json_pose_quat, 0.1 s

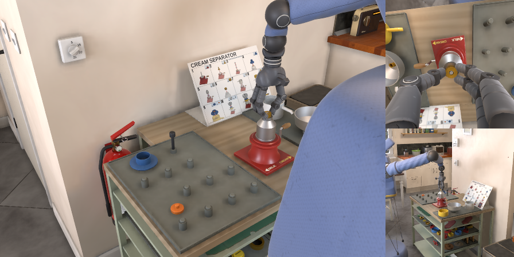R 706 -188 214, 0 0 -100, -3 100 0, 18, tips 0 -20 177, 15 22 179, -15 21 178. Base. Camera -288 521 849, 80 -33 -51, -39 -92 -3
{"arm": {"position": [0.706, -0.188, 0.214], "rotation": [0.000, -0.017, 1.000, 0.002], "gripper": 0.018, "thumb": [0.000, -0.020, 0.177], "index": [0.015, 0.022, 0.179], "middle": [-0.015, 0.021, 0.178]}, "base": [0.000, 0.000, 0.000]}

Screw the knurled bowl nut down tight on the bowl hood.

{"arm": {"position": [0.704, -0.188, 0.214], "rotation": [0.001, 0.201, 0.980, 0.002], "gripper": 0.004, "thumb": [0.000, -0.013, 0.174], "index": [0.015, 0.014, 0.176], "middle": [-0.015, 0.015, 0.176]}}
